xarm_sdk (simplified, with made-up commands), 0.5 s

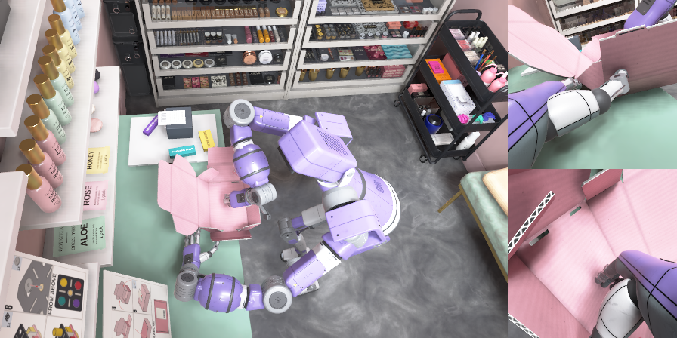R 374 -82 851, -28 -45 -85, 96 -10 -26, 96, tips 12 -14 122, 17 105 124, 4 106 126, -12 107 122. L 552 105 818, -34 -23 -91, -12 97 -20, 62, tips 91 -71 74, 28 -142 98, 5 -153 102, -18 -146 97. Base. Camera 566 588 2180, -17 -51 -84, -98 18 8
right.set_servo_cartesian([374.2, -81.8, 850.7, -162.8, 27.2, 92.1])
right.set_gripper_position(850)
right.move_thumb(12.4, -14.4, 121.9)
right.move_index(17.0, 105.0, 124.1)
right.move_middle(3.9, 106.3, 125.7)
right.move_ring(-12.5, 106.7, 121.9)
left.set_servo_cartesian([552.5, 104.8, 818.2, -167.3, -20.9, -177.8])
left.set_gripper_position(549)
left.move_thumb(91.1, -70.7, 74.2)
left.move_index(27.6, -142.2, 97.8)
left.move_middle(4.6, -153.1, 102.1)
left.move_ring(-18.0, -145.6, 97.1)
base.move(0.0, 0.0, 0.0)

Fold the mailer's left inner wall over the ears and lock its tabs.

right.set_servo_cartesian([374.9, -79.0, 847.1, -162.0, 27.1, 92.1])
right.set_gripper_position(796)
right.move_thumb(16.9, -9.6, 123.8)
right.move_index(21.7, 106.8, 124.2)
right.move_middle(4.0, 106.6, 125.7)
right.move_ring(-12.4, 106.7, 122.0)
left.set_servo_cartesian([552.8, 104.6, 817.8, -167.4, -20.9, -177.9])
left.set_gripper_position(542)
left.move_thumb(92.1, -71.0, 71.6)
left.move_index(28.4, -142.2, 97.7)
left.move_middle(4.6, -153.0, 102.7)
left.move_ring(-18.2, -147.1, 95.7)
base.move(0.0, -0.1, 0.0)
